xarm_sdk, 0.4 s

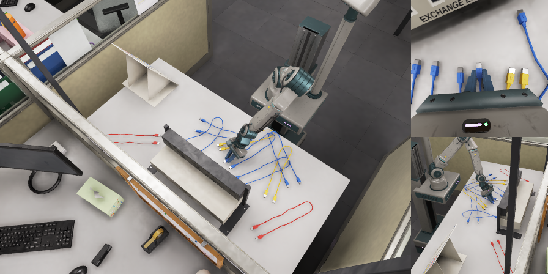R 551 0 16, 50 -17 -85, -34 -94 -1, 13. Base. Camera 1088 348 1431, -35 -33 -88, -63 77 -4
arm.set_servo_cartesian([551.0, -0.2, 15.6, -179.3, -31.7, -20.3])
arm.set_gripper_position(98)
base.move(0.0, 0.0, 0.0)

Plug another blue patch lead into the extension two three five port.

arm.set_servo_cartesian([553.3, -3.6, 67.9, -179.4, -31.7, -18.2])
arm.set_gripper_position(0)
